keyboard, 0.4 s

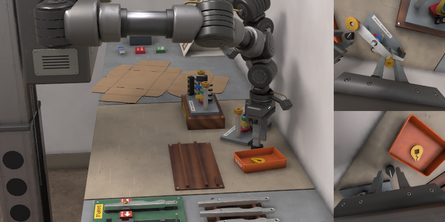R 263 693 1502, 0 100 0, -53 0 -85, 35. L 271 603 1672, 0 100 0, -4 0 100, 25. Base. Camera 730, -1 37 93, 100 2 0

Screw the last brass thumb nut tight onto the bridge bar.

L> a1 w1 q5 x10
